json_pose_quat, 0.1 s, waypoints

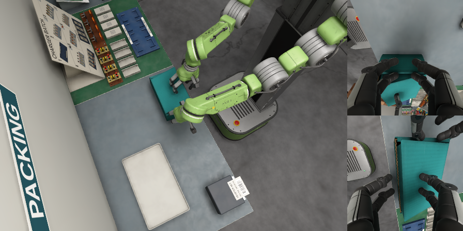R 525 -40 920, 21 -3 -98, 97 -12 22, 57, tips 18 -35 146, 18 38 147, -18 39 147, -18 -33 146. L 601 68 902, 0 -36 -93, 99 -12 4, 27, tips 18 22 146, 18 -22 146, -18 -22 146, -18 22 147. Base. Camera 804 392 1886, -17 -32 -93, -87 50 -2
{"right": {"position": [0.525, -0.040, 0.920], "rotation": [0.081, 0.745, 0.659, 0.072], "gripper": 0.057, "thumb": [0.018, -0.035, 0.146], "index": [0.018, 0.038, 0.147], "middle": [-0.018, 0.039, 0.147], "ring": [-0.018, -0.033, 0.146]}, "left": {"position": [0.601, 0.068, 0.902], "rotation": [0.136, 0.737, 0.650, -0.123], "gripper": 0.027, "thumb": [0.018, 0.022, 0.146], "index": [0.018, -0.022, 0.146], "middle": [-0.018, -0.022, 0.146], "ring": [-0.018, 0.022, 0.147]}, "base": [0.000, 0.000, 0.000]}

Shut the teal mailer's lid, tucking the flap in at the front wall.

{"right": {"position": [0.516, -0.040, 0.912], "rotation": [0.020, 0.749, 0.662, 0.020], "gripper": 0.055, "thumb": [0.018, -0.036, 0.146], "index": [0.018, 0.035, 0.147], "middle": [-0.018, 0.036, 0.147], "ring": [-0.018, -0.036, 0.146]}, "left": {"position": [0.600, 0.068, 0.889], "rotation": [0.133, 0.735, 0.655, -0.115], "middle": [-0.018, -0.022, 0.149], "ring": [-0.018, 0.022, 0.146]}}
